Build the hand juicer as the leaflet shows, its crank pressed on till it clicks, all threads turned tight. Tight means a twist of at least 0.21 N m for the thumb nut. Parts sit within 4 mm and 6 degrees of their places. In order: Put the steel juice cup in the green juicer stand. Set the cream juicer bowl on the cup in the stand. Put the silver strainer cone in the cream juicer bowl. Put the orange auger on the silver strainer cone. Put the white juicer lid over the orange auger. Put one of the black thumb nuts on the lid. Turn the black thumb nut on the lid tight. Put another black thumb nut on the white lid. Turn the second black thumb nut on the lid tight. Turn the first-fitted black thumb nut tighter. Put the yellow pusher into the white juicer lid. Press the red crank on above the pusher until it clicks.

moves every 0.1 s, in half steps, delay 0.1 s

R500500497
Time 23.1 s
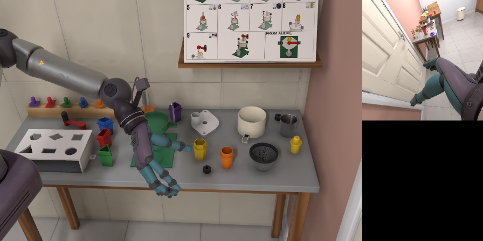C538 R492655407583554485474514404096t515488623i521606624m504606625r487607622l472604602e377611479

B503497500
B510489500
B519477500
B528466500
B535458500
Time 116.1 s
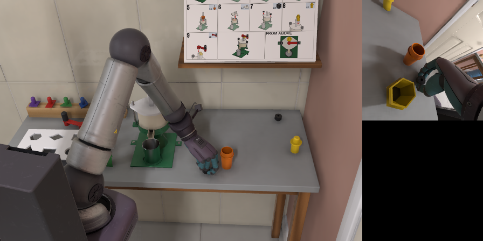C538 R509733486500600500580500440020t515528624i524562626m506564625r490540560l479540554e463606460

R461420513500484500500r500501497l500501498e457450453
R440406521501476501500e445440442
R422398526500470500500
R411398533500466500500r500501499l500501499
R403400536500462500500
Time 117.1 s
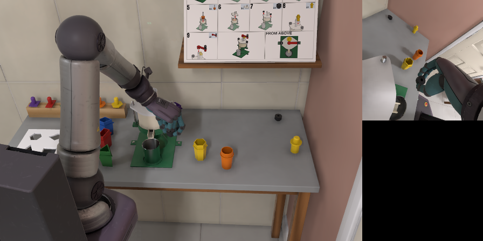C538 R477697499500600500599500483020t515528624i524562626m506564625r490542556l478542551e441587435

R387420541499452501500
R390422546499452501500
R396428555499452501500
R410438567500454500500
R429452578500456500500
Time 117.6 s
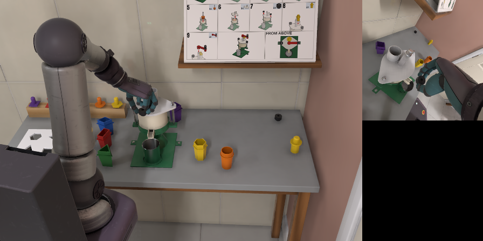C538 R455682509500600500599500516020t515528624i524562626m506564625r490542556l478542551e435584426

R448472587500460500500
R466490591501464501500
R480510579501470501500
R490524559501478501500
R496526534
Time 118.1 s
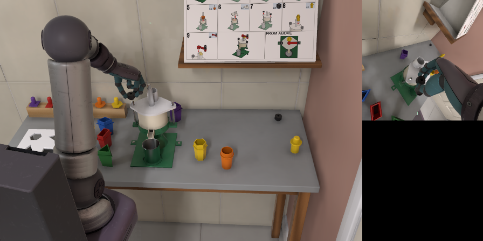C538 R448680526500600499592500539020t515528624i524562626m506564625r490542556l478542551e438587435

hold
hold
hold
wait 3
R503500497
hold
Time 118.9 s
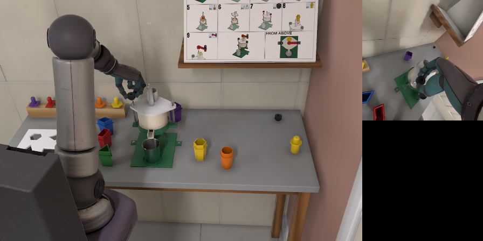C538 R448683528500600500591500541020t515528624i524562626m506564625r490542556l478542551e438587438

hold
R503500497
R503504500500498500500
R503508500
R503512500
R501512499
R500514497
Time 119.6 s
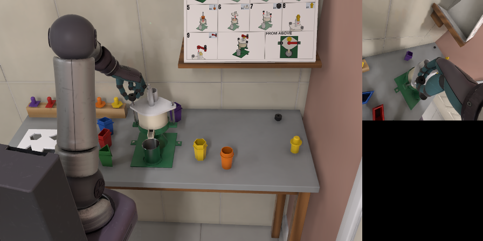C538 R448684528500600500591500542020t515528624i524562626m506564625r490542556l478542551e439588438

R500512497
R501514499
R503514497
R503514497
R501512496
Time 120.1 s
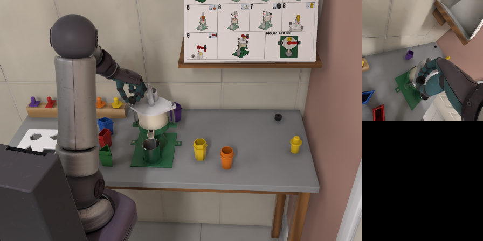C538 R448688528500600500591500542020t515528624i524562626m506563625r490542556l478542551e439588440

R503512497
R503510497
R503508497
R501498499t501515496m501496498r500501500
R503498497
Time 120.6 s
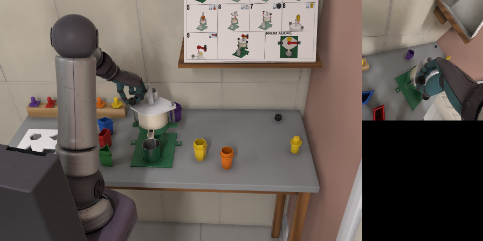C538 R448689528500600500591500542019t515528624i524561625m506563624r490542556l478542551e439589441

hold
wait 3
R503500497500508500500
R503500497500546500500
R503500497500592500500
R501500499499628499500
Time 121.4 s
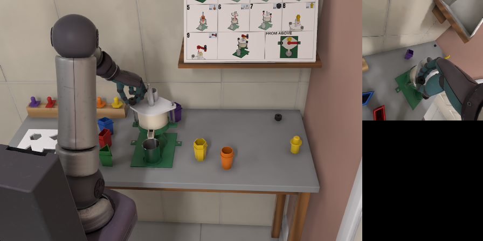C538 R448688528500600500593500537020t515527624i524562626m507563624r490543556l478542551e439589442

R501500499499644499500
R501500499499650499500
R501500496499652499500
R501500496497652500500t505516496
R500500497497644500500
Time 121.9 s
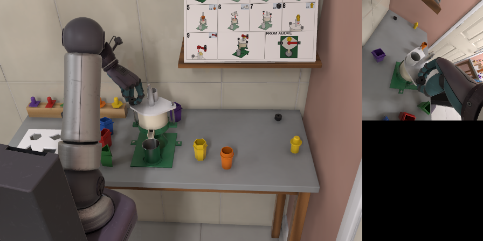C538 R448689528500600500585501447020t512528624i524561625m507564624r490543556l478542551e438599462

R501498499497606500500e511544550
R501498499497562500500t504512497i498494498m500496499
R500500497t501504499i499498499m500498499
R498500496500500500500t500499500i500501500m500501500
R498500496501456501500t500496500i500503500m500503500
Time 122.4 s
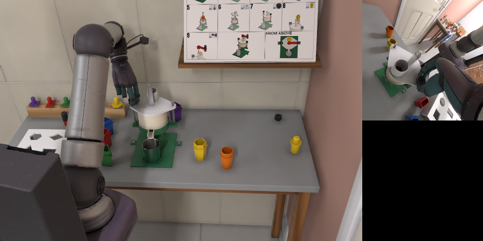C538 R448689528500600499533499406021t513527624i524562625m507565625r490543556l478542551e440607471

R500500497501408501500t500496500i500504500m500504500
R500498497501374501500
R500498497500356500500i500503500m500501500
R500496497501350499500t501500500i500503500r500499502l500499501
R500496497501348499500t502501500r500498506l500499504
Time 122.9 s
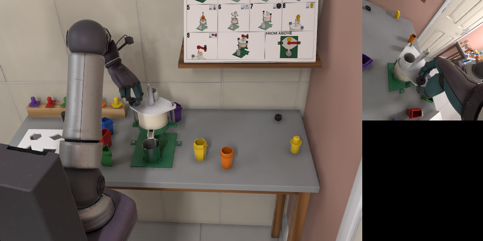C538 R448689528499600499585500447029t513523624i524567625m507569625r490543556l478542551e438598460

R500496497501348499500m500501500r500498504l501498504
R500498497501348499500r500498507l501498506
R500498497500348500500r500499505
R501498496501356501500t501505500i500495500m499496501r500500505l501499504
R500496494503394500500
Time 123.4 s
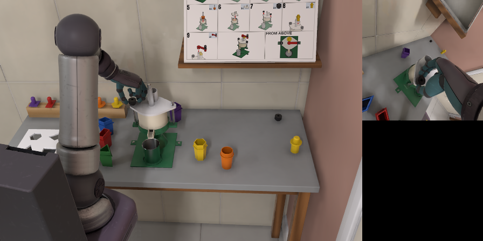C538 R448689528500600499588501547029t514524624i524569625m507569625r490540564l478539558e441588438

R501496496503448500500t500502500i500495500m500496500r500500501
R501498499503522500500t500502499i499499499m500499499e488502510
R500498500500584500500t500507498i499496498m500498498r500500499l500500499
R500498500500626500500t501513497i499494498m500496498r500500497l500500497
R500498500501644499500t502514496i499493498m500495498l501500497
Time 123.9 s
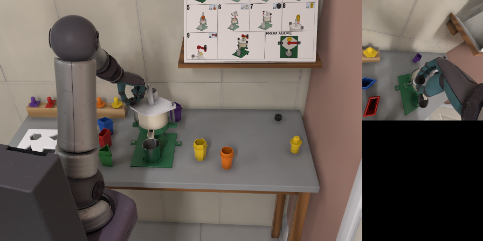C538 R448689528500600499579501562023t514527624i524565625m506565625r490540566l479539559e440587436

R501498499500652497500t504514497i499494499r500500497
R501498499500654497500r500500497l501501498
R501498499499654499500l500500498
R501498499499654499500t506514497r500500497l500500498
R503498497497654500500i499494498l500500498
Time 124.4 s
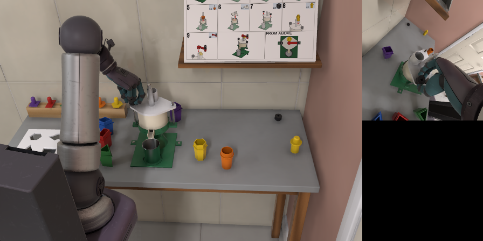C538 R448689528500600500594501466021t512528624i524564625m506564624r490540561l479539555e438597458

R503498497497646500500m500495498r500501497l500501498
R503498497497606500500
Rt504510498i499495499m500496499
Rt501503500i500498500m500499500r500499501
R503498497500502500500t500499500i500501500m500501500l500499501
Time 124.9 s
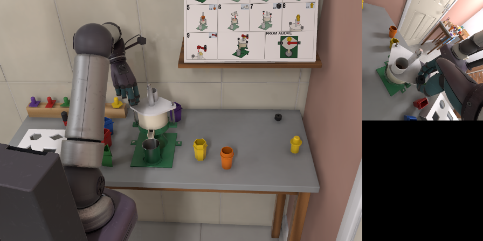C538 R447689528500600499536500407021t514528624i524565625m506564624r490541558l479540552e440607471

R504498498500458500500t500497500i500503500m500503500e485486487
R504500498500412500500m500503500
R503498497501374501500
R500498497500358500500t500499500i500502500r500500501
R500496497500350500500t501499500r500500502l500500503
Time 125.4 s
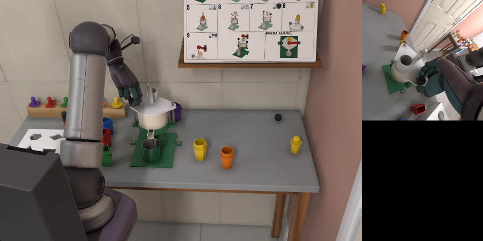C538 R448689528499600500573500431027t514525624i524568625m506568625r490540559l478539553e438600463

R500498497500348500500
R500498497501348499500t501500500m500501500r500500502
R500498497501348499500r500500502l501500502
R498498496503348500500r500500502
R500498494501356501500t500506500i500495500m500496501r500500504l501500503
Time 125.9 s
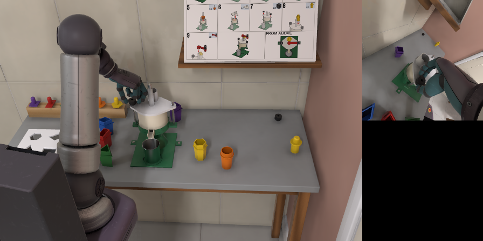C538 R448689528500600499598500518029t515524624i524569625m506568625r490540562l478539556e439591447

R500498494503396500500m500496501
R501496496503450500500i500495500m500496500l500500502
R501498499501524499500t500503499i500499499m500500499
R501498499500584500500t500508498i499497499m500498499r500501499l500500499e486516557
R501498499500626500500t501513496i499494498m500495498r500500497l501500497
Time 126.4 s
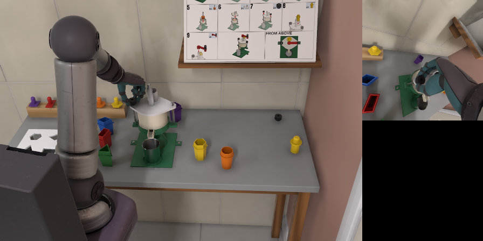C538 R448689528500600500571500571023t515527625i524565626m506565625r490540566l479539560e441587434

R501498499500644500500t502514496
R501498499500652497500t503515496i499493498m499494498r500500497l501500497
R503498497499654499500r500500497l501500497
R503498497499654499500r500500497
R503498497499652499500m500495498r500500497l500500498
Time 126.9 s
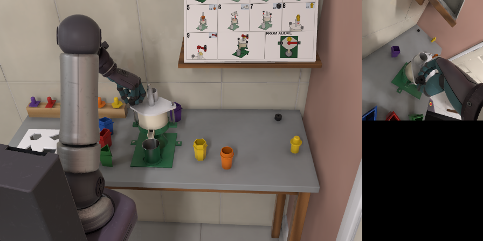C538 R448689528499600500597501476020t514528624i524564625m506564625r491540561l480539555e438597458

R503498497499652499500r500500497l500500498
R503496497497646500500
R503496497497608500500
Rt504515496r499501499l500501499
hold
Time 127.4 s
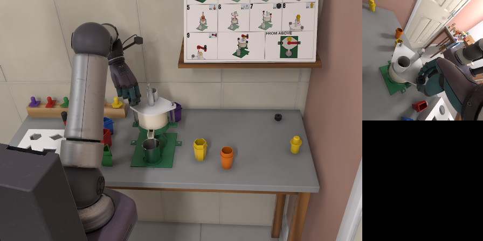C538 R448689528500600499539500408020t514528624i524564625m506564625r491540558l479539553e441607471

hold
Rr500501499l500501499
hold
Rt502508498i499497499m500497499
R503498497t501500500i500500501m500499500r500499501l500499501
R503498497500476500500t500498500i500502500m500502500e487492494
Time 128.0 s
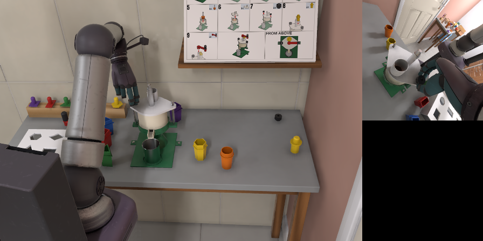C538 R448689528500600499533499406021t514528624i524564625m506564625r490541557l478541552e441607471

R503498497501430501500t500497500i500504500m500504500
R501498499501388501500
R500498497501362501500i500502500
R500498497500352500500
R500498497501348499500
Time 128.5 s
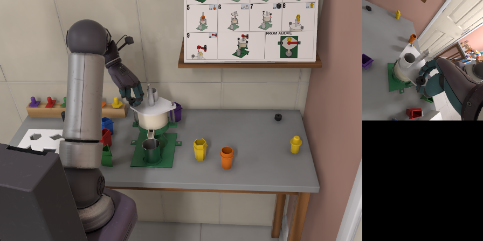C538 R448689528499600500585501447028t514525624i524568625m506568625r490540558l478540553e438599462

R500498497501348499500
R498498496501348499500
R498498496501348499500
R498498496501348499500
R498498496501372499500t501501500i500496500m500496500r500500508l501499507
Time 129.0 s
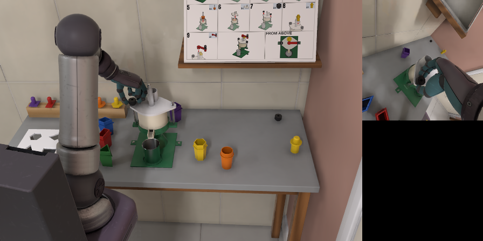C538 R448689528500600499588501547029t514524624i524568625m506568625r490540558l478540553e440588440

R498498496503416500500
R500498497501484501500i500496500m500496500
R500498497501554501500t501504500i500499500m500501500e489510533
R500498500500608500500t501508498i499498499m500499499r500501499l500501499
R499498499500636500500t501513497i499495498m500497498r500500497l501500497
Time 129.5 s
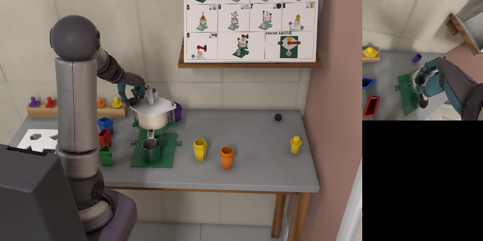C538 R448689528499600499583501555023t514526624i524565625m506565625r490540566l479539559e440588438

R501498499500648497500t502514496i499494498m500495498
R501498499500652497500r500500497l501500497
R503498497499654499500t504514497i499494499m500495499r500500497
R503498497499654499500l500500498
R503498497499654499500t505513497r500500497l500500498e499568596
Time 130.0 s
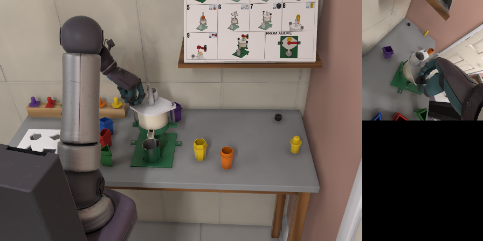C538 R448689528499600500590501457021t513528624i524564625m506564625r490540561l479539555e438598460

R503498497497654500500m500495498l500500498
R501498499497628500500
R501498499497582500500r500501498l500501498
Rt502507498i500497499m500497499r500500499l500500499
R503498497500516500500t499500500i500499500m500499500r500500501l500500501
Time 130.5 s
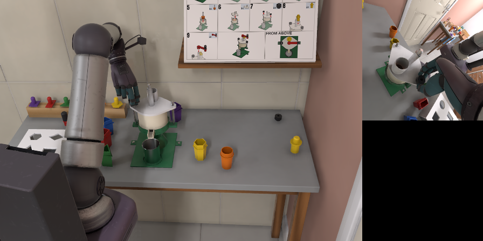C538 R448689528500600499536499407021t514528624i524564625m506564625r491540558l479540552e440607471

R503498497500482500500t500498500i500502500m500502500
R503498497501434501500t500496500i500504500m500504500r500500501
R503498497501390501500
R501498499501362501500i500502500
R500498497501352499500t501500500i500501500r500500502l500500502
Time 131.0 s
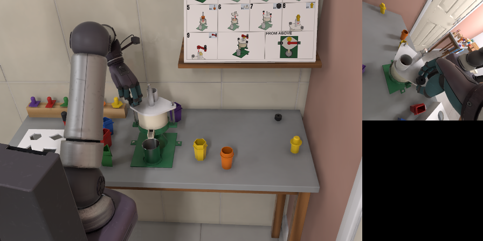C538 R448689528499600500573501432029t513524624i524568625m506568625r491540559l479539554e439602465

R500498497501348499500i500501500m500501500r500500503l500500504e494436403
R500498497501348499500t502501500r500500504
R500498497501348499500r499501503l500500503
R500498497501348499500r499500503
R501498496501348499500l500500501
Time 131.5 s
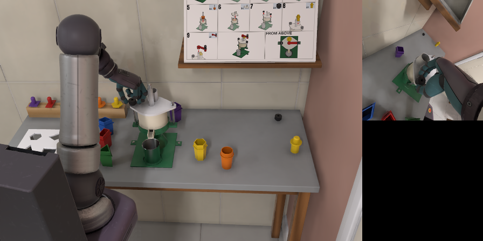C538 R448689528500600500596501529029t515524624i524569625m506569625r490540564l478539558e439590444

R500498494501374499500t500504500i500495500m500496500r500500502l501500501
R500496494503420500500t500499500
R500498497501486501500i500495500m500496500
R501498499501556501500t500501500i500499500m500501500
R501498499500608500500t500506499i499497499m500499500r500500499l500500499
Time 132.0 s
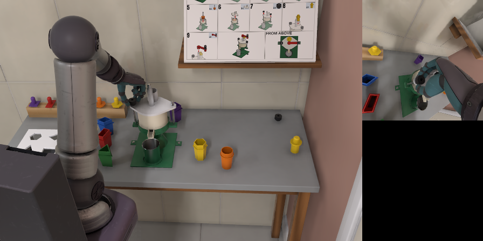C538 R448689528500600500570500571026t515524624i524565626m506565625r490540566l479539559e441587434

R501498499500638500500t501512498i499495498m500497499r500500497l500500497
R500498497499648499500t501514497i499493498m500494498
R500498497499652499500t503514497i499494498r500500497e484556618
R500498497497652497500t504514496i499494498m500495498r500500497l501501498
R500498497497652497500i499494498l501501498
